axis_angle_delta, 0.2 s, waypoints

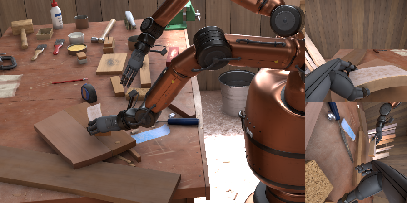R 610 -261 105, 41 -14 -90, 26 97 -4, 80, tips 13 -7 104, 18 84 106, 3 86 105, -10 86 102. L 699 95 111, 39 -68 -62, -91 -40 -13, 44, tips 13 -9 105, 17 -66 105, 3 -65 105, -10 -64 102. Camera 461 1541 985, 3 -88 -48, -100 -1 -6

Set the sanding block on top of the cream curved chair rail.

right position: -1.0 -3.1 -1.1; rotation: -0.34 -0.72 0.60 6.8; gripper: 8.1; thumb: 0.0 0.0 0.0; index: 0.0 0.1 0.0; middle: 0.0 0.0 0.0; ring: 0.0 -0.1 0.0
left position: 0.0 0.0 0.1; rotation: -0.25 -0.64 0.72 0.2; gripper: 3.0; thumb: 0.3 -3.8 -1.1; index: -0.1 2.2 -0.5; middle: 0.0 1.4 -0.3; ring: 0.0 0.5 -0.1
